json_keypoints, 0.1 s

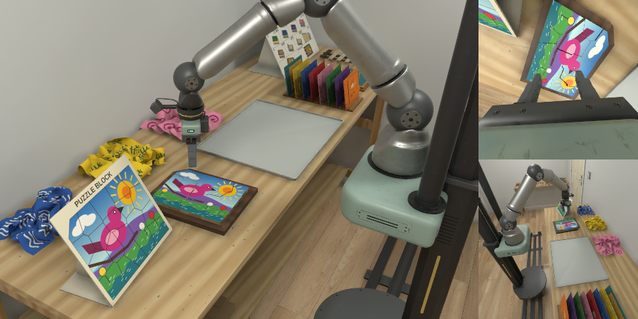R 518 303 964, 0 0 -100, 56 -83 0, 58. Base. Camera -132 1209 1651, 41 -74 -53, -87 -49 1
{"arm": {"points": [517.4, 302.9, 1083.8, 495.8, 335.1, 963.7, 539.5, 270.0, 964.0]}, "base": [0.0, 0.0, 0.000]}

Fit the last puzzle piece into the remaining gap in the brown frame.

{"arm": {"points": [517.6, 302.4, 1086.4, 495.8, 334.5, 966.3, 539.4, 269.4, 966.5]}}
